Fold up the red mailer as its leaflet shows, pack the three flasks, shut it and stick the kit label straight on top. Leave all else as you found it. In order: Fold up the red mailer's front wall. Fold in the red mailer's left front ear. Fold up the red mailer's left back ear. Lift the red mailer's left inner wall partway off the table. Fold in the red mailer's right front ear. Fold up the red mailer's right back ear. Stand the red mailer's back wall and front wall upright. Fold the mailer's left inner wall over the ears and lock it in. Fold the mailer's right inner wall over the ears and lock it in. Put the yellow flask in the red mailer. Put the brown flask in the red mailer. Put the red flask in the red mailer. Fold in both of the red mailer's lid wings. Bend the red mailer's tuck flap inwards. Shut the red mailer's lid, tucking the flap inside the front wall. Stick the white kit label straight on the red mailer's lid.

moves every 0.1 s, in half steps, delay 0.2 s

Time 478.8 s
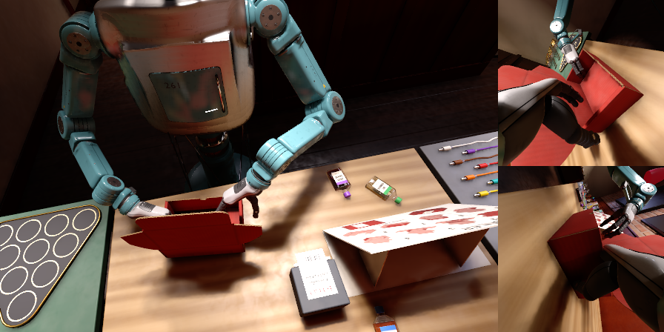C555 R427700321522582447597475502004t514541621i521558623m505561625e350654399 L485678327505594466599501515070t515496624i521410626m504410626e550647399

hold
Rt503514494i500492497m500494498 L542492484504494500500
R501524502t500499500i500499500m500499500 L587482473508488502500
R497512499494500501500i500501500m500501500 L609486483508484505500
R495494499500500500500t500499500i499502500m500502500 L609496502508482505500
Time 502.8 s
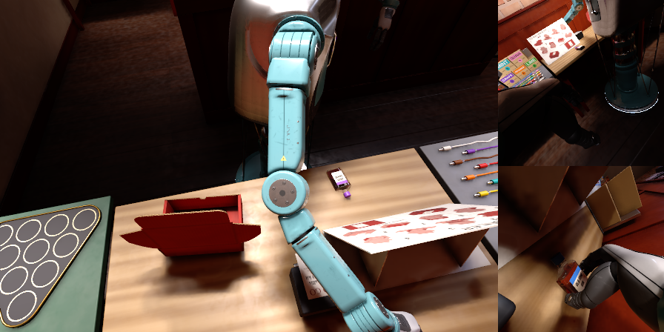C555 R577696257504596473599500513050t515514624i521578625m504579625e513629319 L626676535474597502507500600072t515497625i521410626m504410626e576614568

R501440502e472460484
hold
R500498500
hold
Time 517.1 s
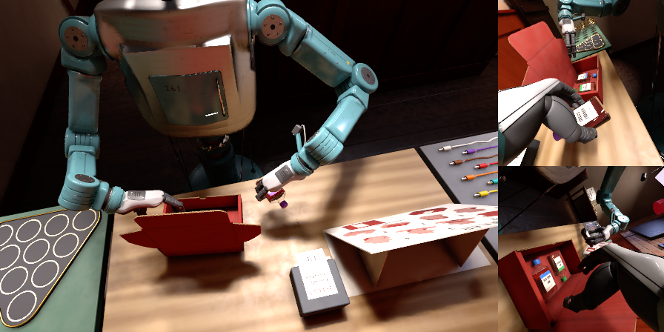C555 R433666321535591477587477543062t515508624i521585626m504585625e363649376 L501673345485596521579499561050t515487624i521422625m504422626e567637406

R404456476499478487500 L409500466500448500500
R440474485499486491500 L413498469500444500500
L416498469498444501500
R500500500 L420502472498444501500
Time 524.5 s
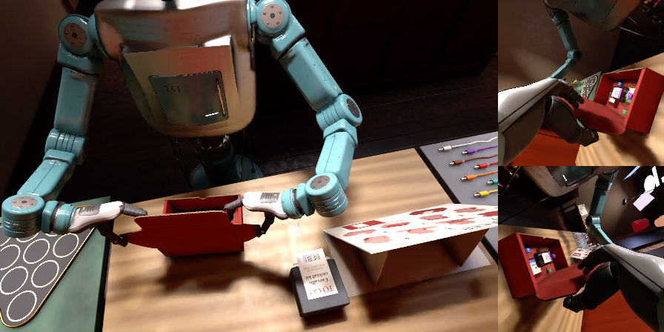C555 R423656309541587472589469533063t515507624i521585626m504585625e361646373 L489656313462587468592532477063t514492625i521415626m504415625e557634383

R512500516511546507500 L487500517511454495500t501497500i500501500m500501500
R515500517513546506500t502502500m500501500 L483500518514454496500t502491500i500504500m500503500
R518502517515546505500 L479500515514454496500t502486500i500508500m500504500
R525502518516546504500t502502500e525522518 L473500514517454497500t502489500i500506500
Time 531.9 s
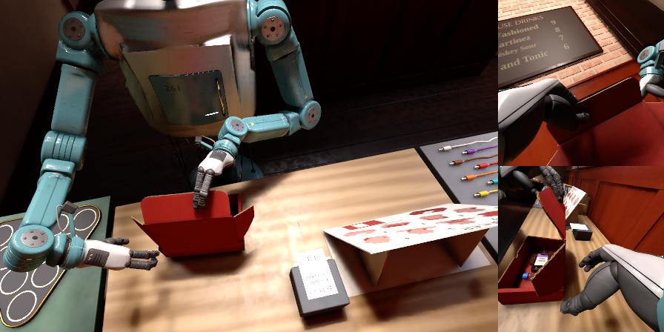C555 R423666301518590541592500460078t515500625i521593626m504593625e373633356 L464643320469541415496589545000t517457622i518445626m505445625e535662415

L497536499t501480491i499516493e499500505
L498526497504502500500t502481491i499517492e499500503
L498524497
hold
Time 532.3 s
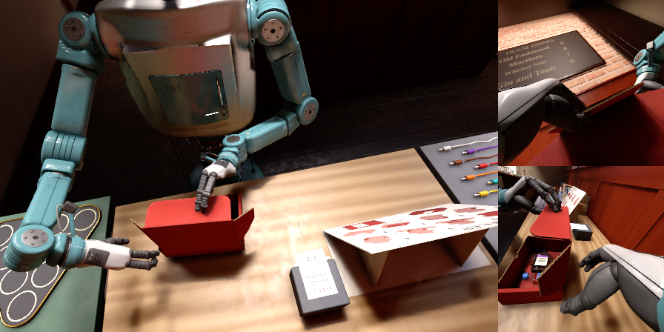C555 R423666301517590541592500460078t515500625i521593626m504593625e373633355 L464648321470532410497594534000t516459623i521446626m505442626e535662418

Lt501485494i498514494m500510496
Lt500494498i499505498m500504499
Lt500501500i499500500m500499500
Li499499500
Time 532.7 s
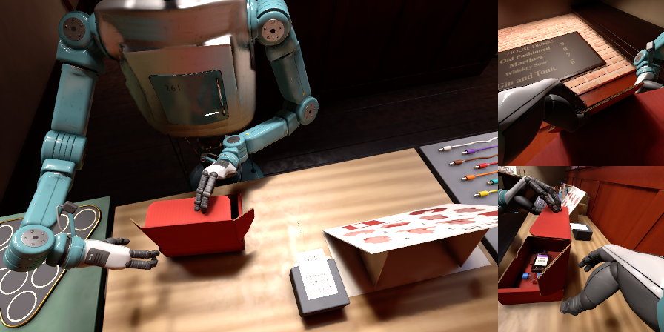C555 R423666301517590541592500460078t515500625i521593626m504593625e373633355 L464648321470531410497594534001t517459623i523445626m505441626e535662418

Lt500503500i500500499m500501499
Lt500503500i500501499m500501499
Lt500506500i500498498m500499498
Lt500512501i500490498m500494498
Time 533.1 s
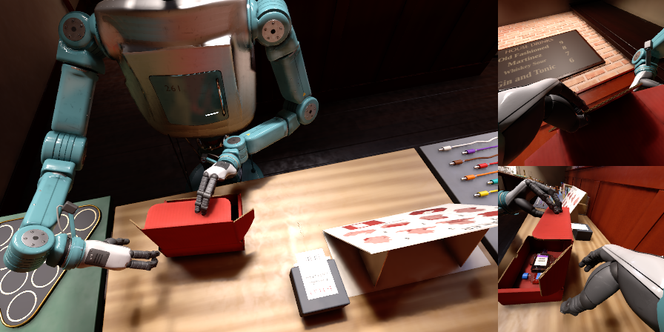C555 R423666301517590541592500460078t515500625i521593626m504593625e373633355 L464650321469533411497593536008t516461623i523440627m505436627e535662418

Lt499517501i500484497m500488498
Lt499519501i499479497m499483498
Lt499520500i498477497m499479497
Lt500520500i497475497m499477497
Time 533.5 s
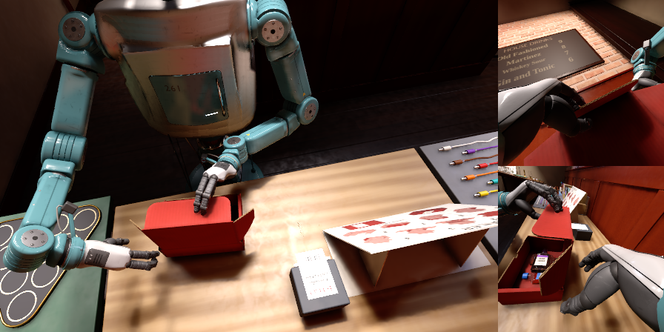C555 R423666301517590541592500460078t515500625i521593626m504593625e372633355 L464651321469534411497593537040t515478624i523423624m505422625e535662418

Lt500516500i497478497m500478497
Li497485498m500493501
Li500499502m500504503
Li502510504m500509503
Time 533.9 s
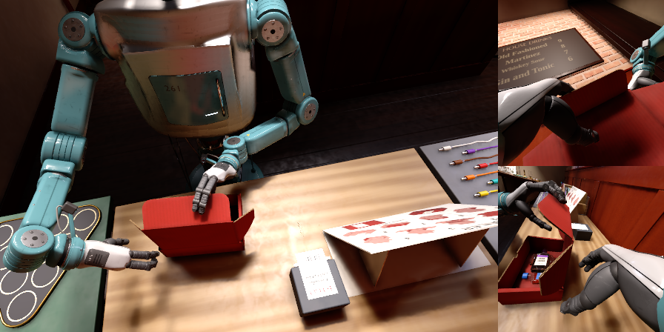C555 R423666301517590541592500460078t515500625i521593626m504593625e372633355 L464651320469535412497593537084t515497624i519397621m504398622e535662418

L500498500503500501500i502513505
L501484502514498501500i502512503e482508520
L501464506527498502500i501509502e475510520
L500448512535500504500i500504500m500501500e489504493
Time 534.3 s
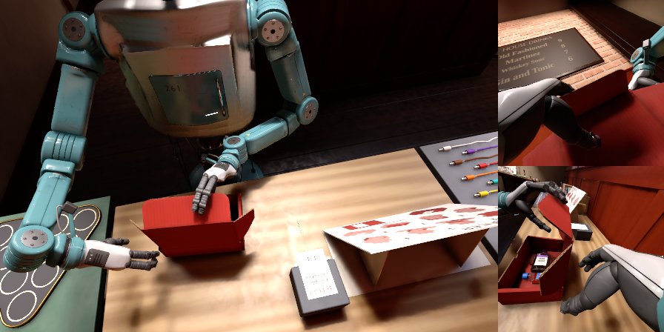C555 R423666301517590541592500460078t515500625i521593626m504593625e373633355 L464650321469538413497591541079t515500624i521405625m504406625e533663420

L498440513543500505500i500499500
L498440513546504503500
L500442512547508500500i500497500
L508448505542514496500
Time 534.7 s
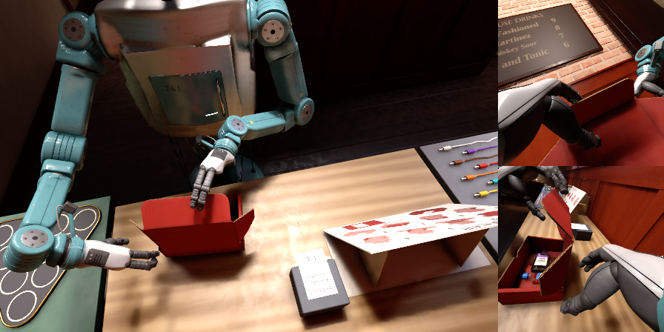C555 R423666301517590541592500460078t515500625i521593626m504593625e372634355 L464640323468558425494578562077t515500624i521409626m504406625e532662411

L518458487534526491500
L528468469529536490500
L533470461527540491500
L534478460527540491500
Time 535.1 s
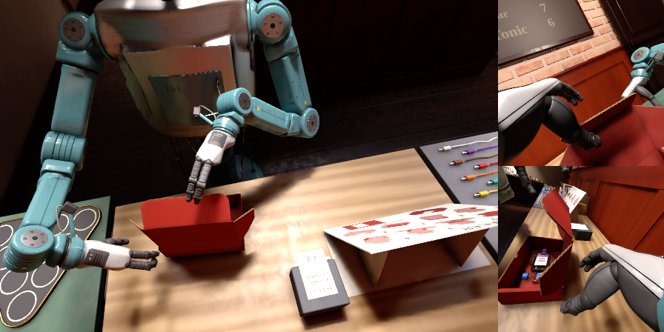C555 R423666301517590541592500460078t515500625i521593626m504593625e372634355 L467630322462579452511556582078t515500624i521407626m504407625e538653391

L541494456528540492500
L552512450528540492500
L558526446528540492500
L561534447527540491500
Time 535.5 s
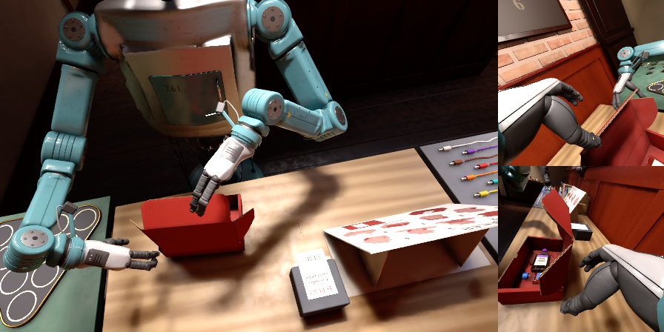C555 R423666301517590541592500460078t515500625i521593626m504593625e372634355 L475628315458588477535539585078t515500624i521407626m504407625e552638381

L559540448525540492500
L558550453525540492500
L551570464525540492500
L543586479524538490500
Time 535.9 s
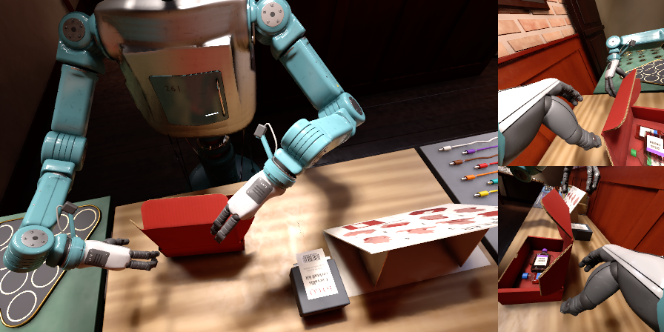C555 R423666301517590541592500460078t515500625i521593626m504593625e372634355 L489637303462592510564518574078t515500624i521407626m504407625e553628373

L527592491523534491500
L509592504518526491500
L481592523512518493500
L469580530507512496500
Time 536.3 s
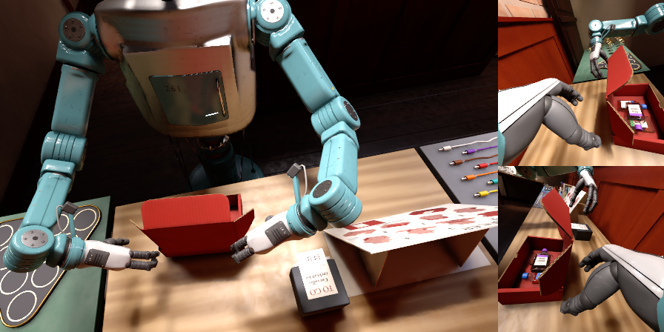C555 R423666301517590541592500460078t515500625i521593626m504593625e372634355 L496653302472590532581504559078t515500624i521407626m504407625e544626366

L478544518
L493512504
L500500500
hold
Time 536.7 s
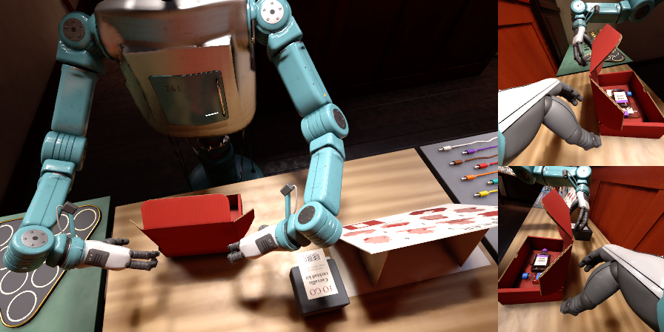C555 R423666301517590541592500460078t515500625i521593626m504593625e372634355 L492666306476589538585500553078t515500624i521407626m504407625e541630367

hold
R510504513507500496500 L490502511508498505500
R519504524516500492500 L480504521515498510500
R522500524521500492500 L476502522519500512500
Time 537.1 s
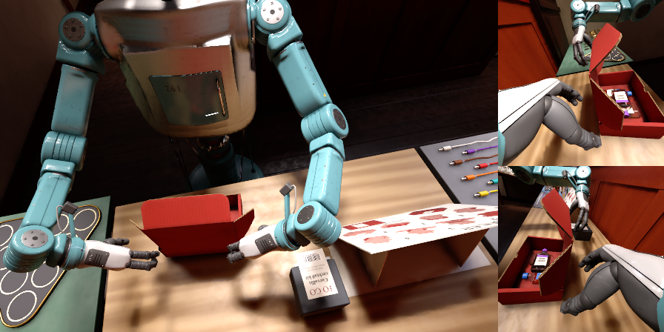C555 R424666303519588544592500460078t515500625i521593626m504593625e373634356 L490666308474587541584500554078t515500624i521407626m504407625e541631367

R521496520523500491500 L476496519520500514500
R522492517522502489500 L476492515520498514500
R523490514522506489500 L476490510520494514500
R523490512520514490500 L472488508520486514500
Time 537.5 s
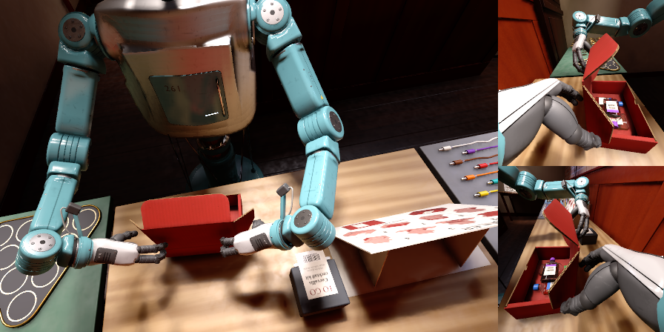C555 R429665307525579556592500460078t515500625i521593626m504593625e376635356 L485665311467579551584500554078t515500624i521407626m504407625e539633367

R527488509520520490500 L471488506519480512500
R532490511519520489500 L468490505517480513500
R531492509517516490500 L470492504514484512500
R520496506510510494500t502502500 L479494501508490509500t503498500
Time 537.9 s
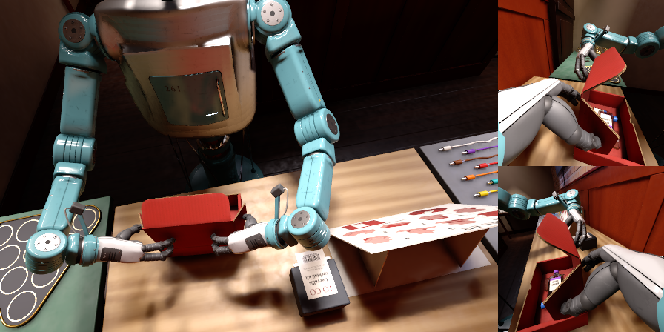C555 R436662310539567564585500448080t513498624i521593626m504593625e377638358 L478662313452566557576500565080t513501624i521407626m504407625e537636369

Rt503503500 L491498501
R503500501t503504500 Lt504497501
L498500501t504496501
Rt504504500 Lt504496501
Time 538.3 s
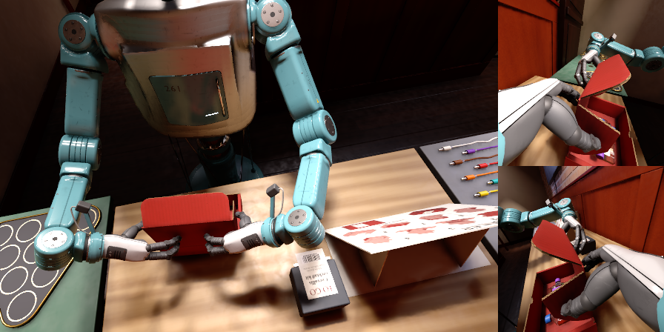C555 R437662310542564564584500445080t513498624i521593626m504593625e378640359 L476662313448564557574500567080t513502624i521407626m504407625e537638370

Rt504504501 Lt504496501
Lt505496501
Rt504504501
Lt504496501
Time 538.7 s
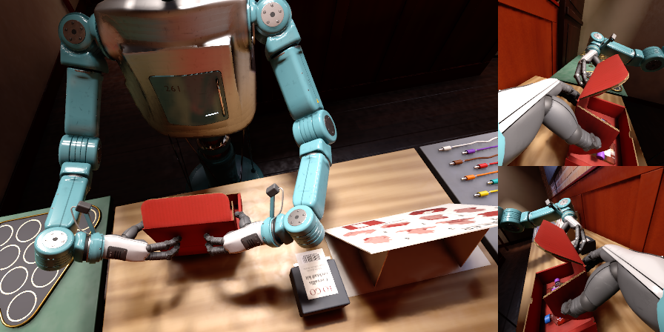C555 R438662310542564564584500446078t514500624i521593626m504593625e378640359 L476662313448564557574500567079t514501624i521407626m504407625e537638370

hold
hold
R499502514486500499500 L498502513486500497500
R500504528471498499500 L498504527472500496500t503497500
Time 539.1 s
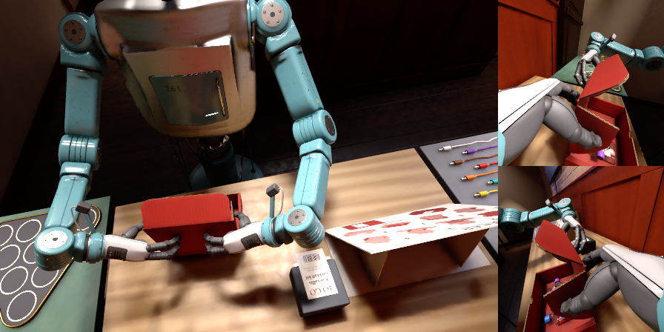C555 R438662310542565563584499446078t515501624i521593626m504593625e378640359 L476662313448565556574501567078t515499625i521407626m504407625e537638370

R500504535466498497500 L497504537466500497500
R500506535466500497500 L497506534466502497500
R498510532466500497500 L496510533466502497500
R499510529468500498500 L497510530468500498500t501498500
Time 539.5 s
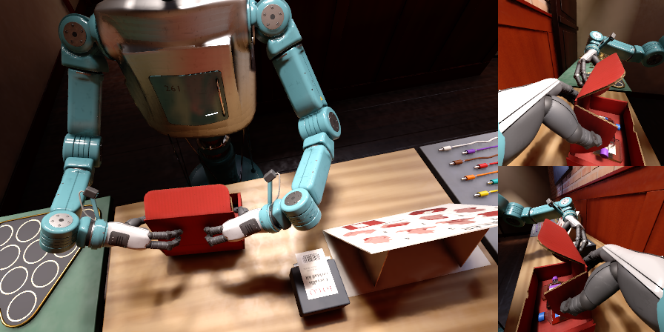C555 R437663316542577548584486448077t516501624i521593626m504593625e373648368 L476663319451577541575514565077t517499625i521407626m504407625e543643379

R500506519480500498500t501502500 L498506520480498498500t500499500
L500502507493500500500
R500502500 Lt499499500i500501500
Lt499499500
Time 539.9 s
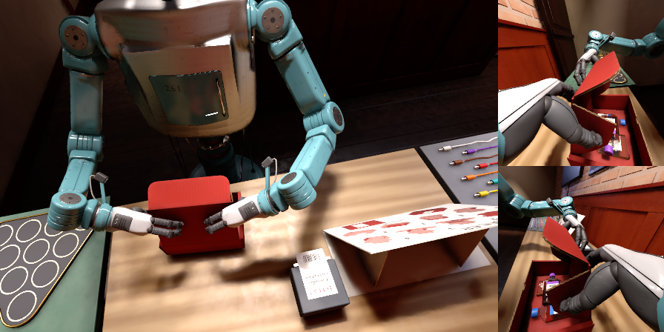C555 R437664319543583535584477451077t517501624i521594626m504593625e370652375 L475664323452583528575523562078t517499624i521406626m504407625e547645386

Rt499501500 L498502501
R500506512490500499500i500499499 L497506511490500499500t499499500
R499512526476500498500t499501500 L498512527476500498500t499499500i500502500
R498516536467498496500t499501501 L497516537467498499500t498499500
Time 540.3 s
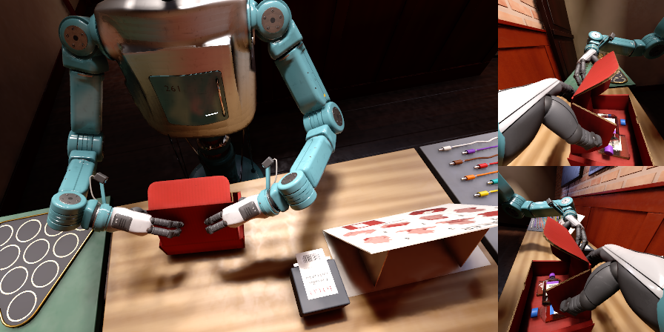C555 R437665321544584531584475452078t516501624i521594625m504593625e369652376 L475665324452584524575525561078t516500624i521406625m504407625e547646387

R497518534465498496500 L496518535466498497500
R496522528467500496500 L497522530467500496500
R495524526471500499500i500499501 L500526528470502497500
R485532525480500498500 L512534528480500498500t501498501
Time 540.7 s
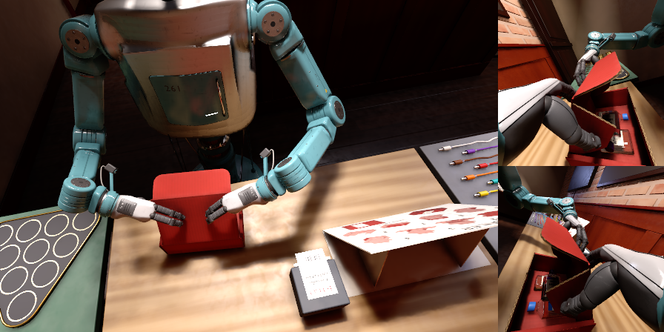C555 R436669326546588510583462460079t515500625i521594625m504593625e365657389 L475669330454589503576538553079t514500624i521406625m504407625e551650399

R472540524i500498501 L526542527
R468548520 L529548525t502498501i501503500
R470552516t500500499 L527554521t501500500i501504500
R480540510t500499499i500496500 L518540515t500501499i500505500
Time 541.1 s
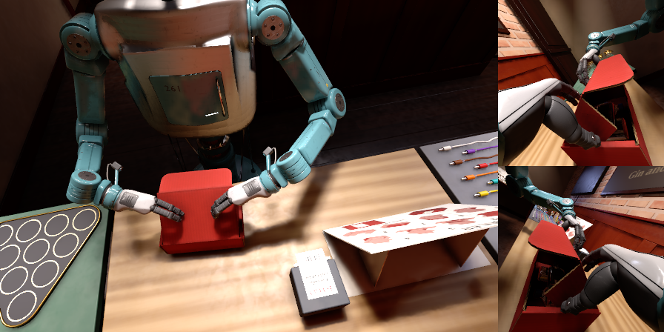C555 R431678331546588505583458463078t515501625i521595625m504593625e362659399 L479678335454589497576541551078t515498625i521405625m504407625e554651409

R491518505 L509518506
Rt500499500i500497501 Lt500501500i499504501
hold
hold
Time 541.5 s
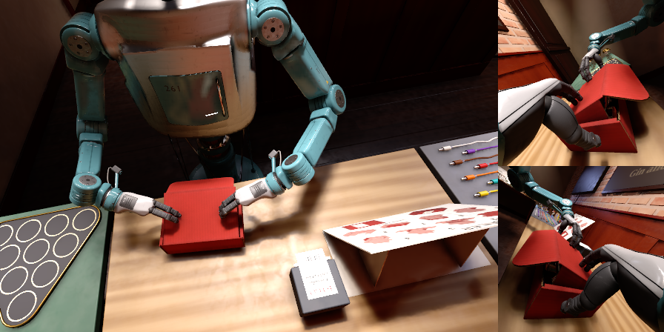C555 R429682332546588505583458463078t515500624i521593625m504593625e361659401 L481682337454589497576541551078t515499624i521407625m504406625e554651412

L501502497500500500500m500502500
Lm500501500
Ri500498500
Rt500498500i500499500m500502500 L500500500
R500512500t500493500i500506500m500507500 L498512501
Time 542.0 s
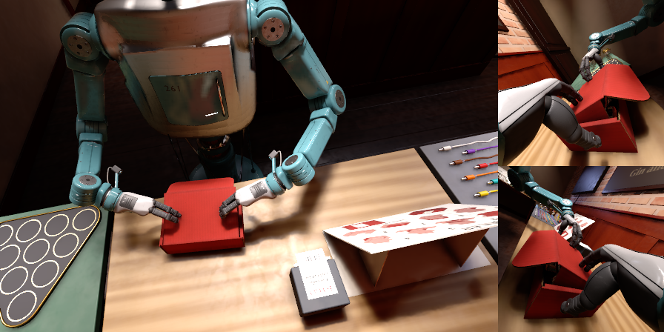C555 R429682332546589505583459463078t515500624i521593626m504593625e361659401 L481682336454589497576541551078t515500625i521407625m504406625e554651412

R499526503t500488499i500510500m500513501 L499526503
R500526504i500511498m500511500 L499526503
Ri500508498
R501492497i500504499 L500498500i500498500
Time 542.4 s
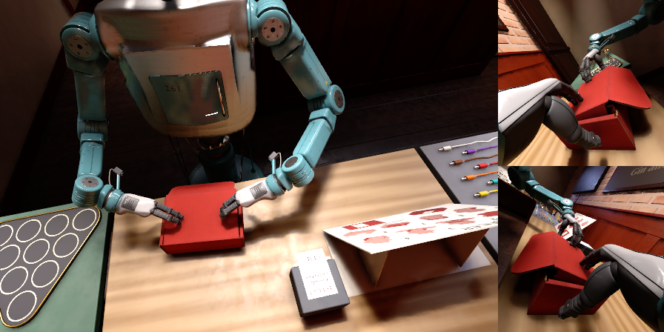C555 R429686333546589505583459463096t515489623i521603625m504605625e361660402 L481685337453588496575542551077t515500625i521410626m504406625e553652413

R501474495 L501480497
R500454488 L503456489m500502501
R498438480 L505438481i500499500
R492432472e498488462 L509432473m500500501
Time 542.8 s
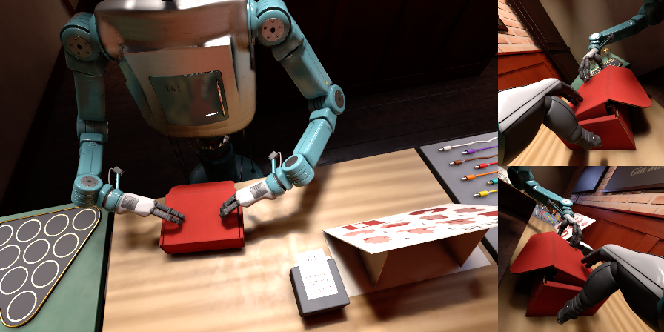C555 R429681331546589505583459463096t515488623i521606624m504606625e360659400 L481681336454589497576541551077t515500625i521408626m504407625e554651411

R490434464 L516434469m500499500
R485448444500490507500 L523426472503496498500
R477466416499478514500 L527414479508490493500
R495484407500472519500 L521410488511484491500
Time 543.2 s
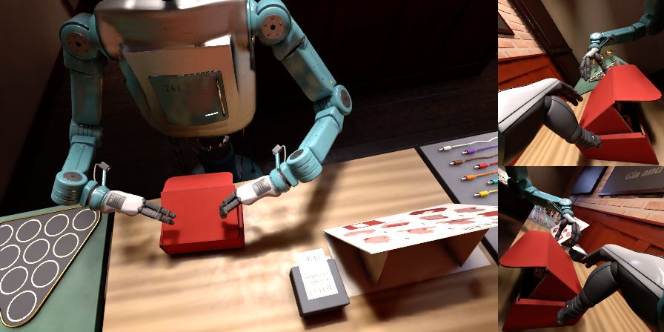C555 R427667323544590506585460465096t515488623i521606624m504606625e360655389 L485666330455589497575540552078t515500625i521407626m504407626e558646404

R525502414500472519500 L510414497513482490500
R554518427500474519500 L482422513515480486500
R574528434500474519500 L451432527517476485500
R583540459499476517500 L428450532518476487500
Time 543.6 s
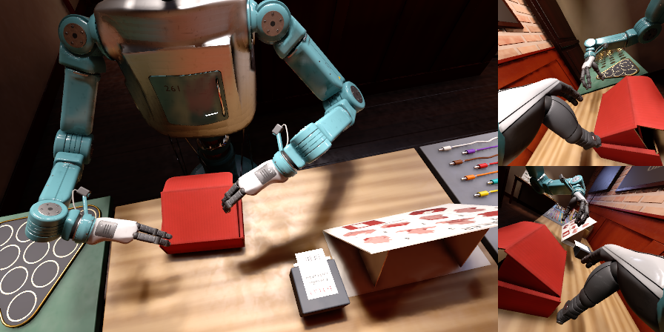C555 R433668304528595515596474486096t515488623i521606624m504606625e370643365 L485646331464593501570526567078t515500625i521407626m504406626e562638396

R584550489499480514500 L419468528516478488500
R583560513498484513500 L410488522513482490500
R579562527497486511500 L404506516511484491500
R557546524 L402518512509486492500
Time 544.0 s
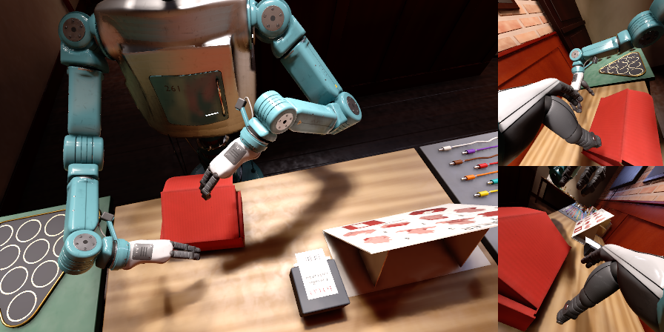C555 R450679302515597518599484501096t515488623i521606624m504607625e388635354 L467641336472596506560513579078t515500625i521407626m504406626e552638381

R523520512499498503500 L402520512509488492500
L428514509507492496500
L469506503
R502500499
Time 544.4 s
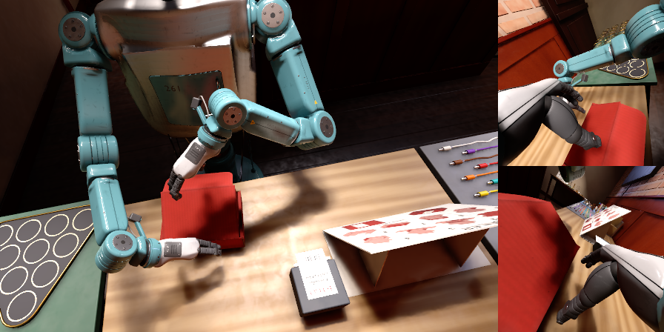C555 R455684305513598518599487503096t515488623i521606624m504606625e394636355 L451644338476597509555505583078t515500625i521407626m504406626e534641371

hold
R500500500 L499502503
R499508505 L498520513
R501518513 L499548529
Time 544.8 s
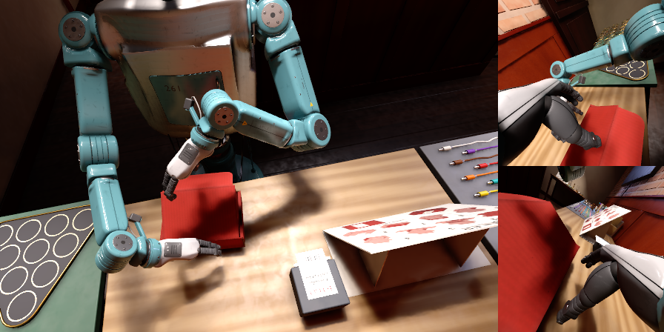C555 R455684305513598518599486503096t515488623i521606624m504606625e394636355 L451644338476597509555506584078t515500625i521407626m504406626e533641371

R501524518 L499566540497500499500
R499524517 L498570543
R498518513 L498564539493500500500
R500508504 L499554529487500498500
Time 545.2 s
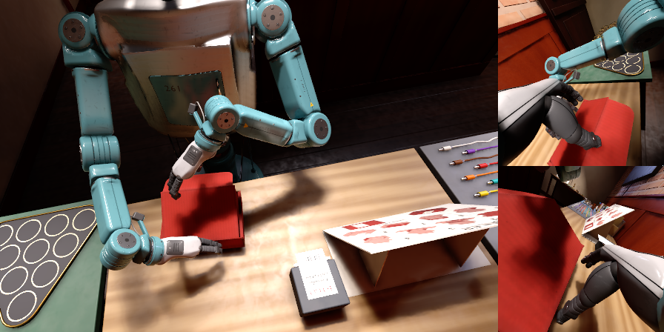C555 R455688308513598518599486503096t515488623i521606624m504607625e393639357 L450656346476597508555507584078t515500625i521407626m504406626e536648381

L499542522478500499500
L498534513471500499500
R500500500 L500526507466500497500
L501520502465500496500
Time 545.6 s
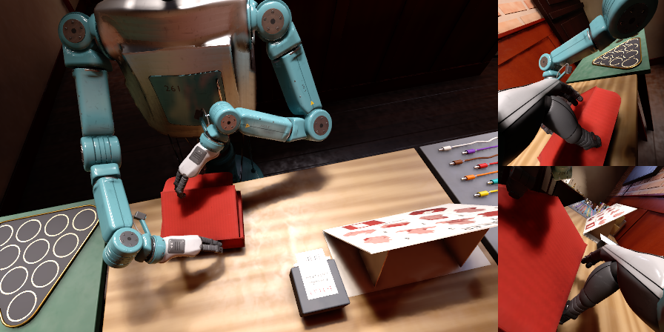C555 R455689308513598518599486503096t515488623i521606624m504606625e393640358 L450666350477597494555518582078t515500625i521407626m504406626e539653391

L501516502467500496500
L500512500473500498500
L500508500477500497500
L501508497478500499500
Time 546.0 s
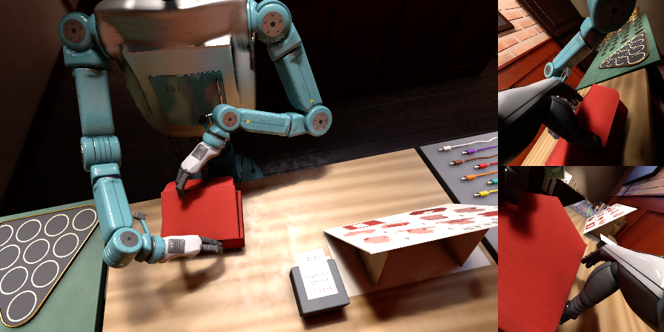C555 R455689308513598518599486503096t515488623i521606624m504606625e393640358 L450669349479593469555537575078t516500625i521407626m504406626e541655399

L500508493478500499500
L502508487481500500500
L503504477495500499500
L504502467510500501500t498498500e502488464
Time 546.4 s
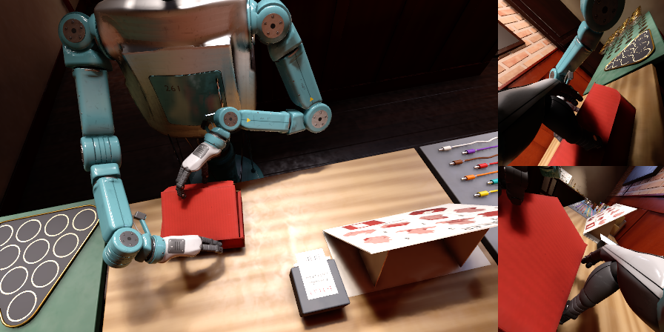C555 R455689309513598518599486503096t515488623i521606624m504607625e393640358 L450671347480588457556546569080t517501625i521407626m504406626e542656404

L504498460524500502500e501480443
L505496457534500503500t497496500e498474436
L504498460540500504500t496495500
Rt501499500 L502504464540500504500t496494500
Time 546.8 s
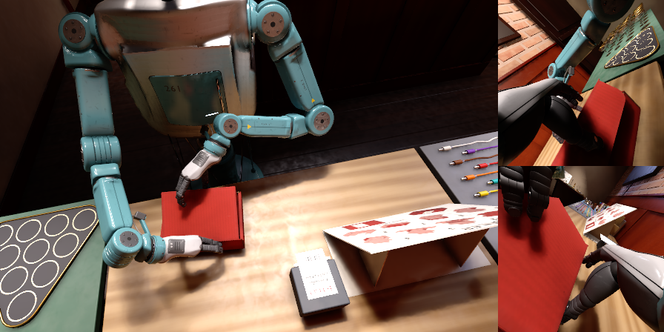C555 R455689308513598518599486503096t514488623i521606624m504606625e393640358 L451671341480594471555535576082t517503624i521407626m504406626e542653394

Rt502499500 L502510476527500502500t495493500
L501514490
Ri502500500 L501512497503500501500t495493500
Lt496493501
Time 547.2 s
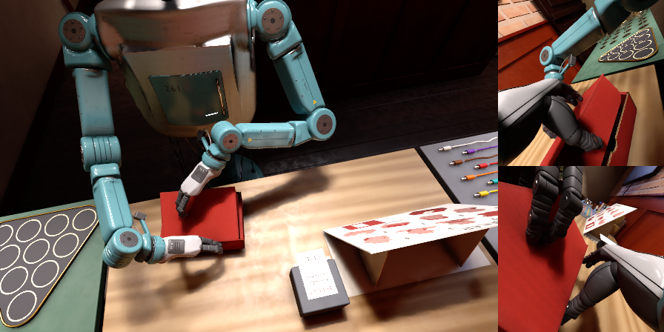C555 R455689308513598518599486503096t514488623i520606624m504607625e393640358 L451673337478597490554521581080t516501624i521407626m504406626e541650388

Rt503500500i502500500
hold
hold
hold
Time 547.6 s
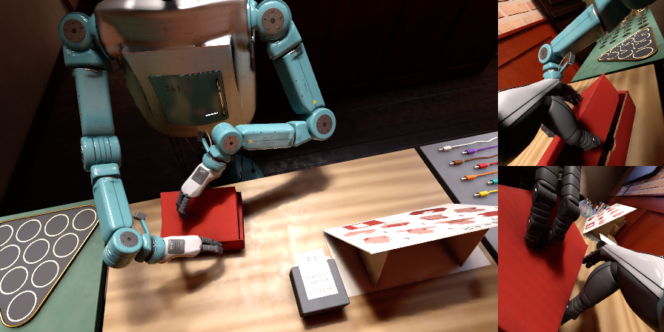C555 R455689308513598517599486503096t515488623i521606624m504606625e393640358 L451674338478597491554520582079t515500624i521407626m504406626e541650388

hold
Rt503500500
Lt497493500
Li500500499
hold
Ri502499500 Lt498494500
